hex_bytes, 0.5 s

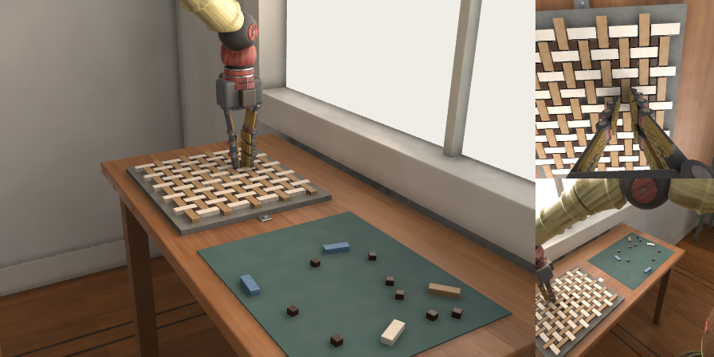R -61 429 1184, 0 100 0, 88 0 48, 17. Camera 469, 0 38 93, 100 0 0

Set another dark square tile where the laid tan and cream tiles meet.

3ED7476DE7EE810794D7F
